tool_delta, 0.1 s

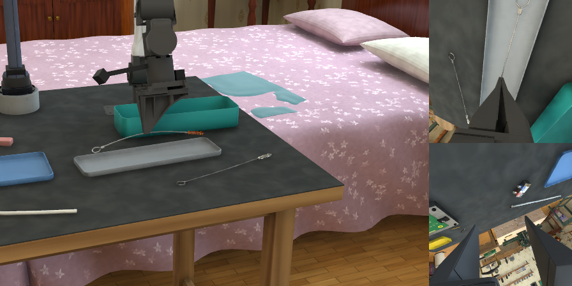R -699 467 1212, 50 77 -39, 83 -28 49, 75. L -120 536 1364, 14 95 -28, -40 31 86, 1. Camera 600, 1 38 92, 100 -4 0

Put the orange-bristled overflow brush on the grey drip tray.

R500500500 L501500504500500500499
